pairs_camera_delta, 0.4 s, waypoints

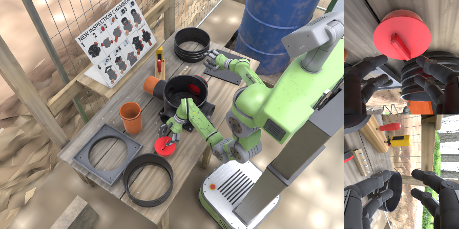R 204 -337 1643, -71 -32 63, -23 -74 -63, 32, tips 18 -24 147, 18 24 147, -18 24 147, -18 -23 146. L -35 139 1538, -45 73 52, 57 68 -46, 46, tips 18 31 146, 18 -31 146, -18 -31 146, -18 31 146. Base. Camera 1474, 0 -55 -83

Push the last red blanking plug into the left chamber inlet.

R: position x=+0 y=+0 z=+0 rotation rx=+0.0 ry=+0.1 rz=+0.0 grip=-1 index index_x=+0 index_y=+0 index_z=+0 middle middle_x=+0 middle_y=+0 middle_z=+0 ring ring_x=+0 ring_y=+0 ring_z=+0 | L: position x=-16 y=+33 z=+30 grip=-1 thumb thumb_x=+0 thumb_y=+0 thumb_z=+0 index index_x=+0 index_y=+0 index_z=+0 middle middle_x=+0 middle_y=+0 middle_z=+0 ring ring_x=+0 ring_y=+0 ring_z=+0 | base forward=+0 left=+0 turn_left=+0.0
